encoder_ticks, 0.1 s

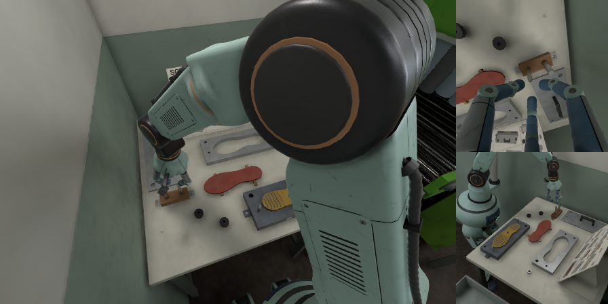R joints -28 18 109 -6 37 -7, 426 231 990, 14 7 -99, 76 63 16, 28, tips 0 -22 146, 19 11 146, -19 11 147. Torso joints 279. Base. Head -19 50. Camera 46 185 1526, 61 -21 -76, -32 -95 0
1726,2251,3291,1978,2469,1966,28,0,-22,146,19,11,146,-19,11,147,279,0,0,2048,1836,2614

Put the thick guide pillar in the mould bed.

1689,2343,3152,1989,2596,1945,28,0,-23,146,19,11,146,-19,11,147,279,0,0,2048,1836,2614
